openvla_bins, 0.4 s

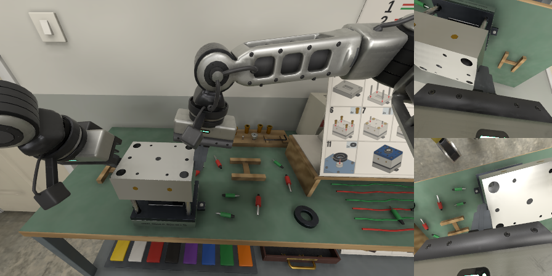R -18 58 381, -14 79 59, -99 -13 -6, 0. L -200 56 380, 17 40 90, -99 4 17, 0. Base. Head -21 36. Camera 444, 0 -80 -59

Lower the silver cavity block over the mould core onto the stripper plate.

130 131 129 130 129 127 0 130 131 130 130 130 127 12 128 128 128 128 128
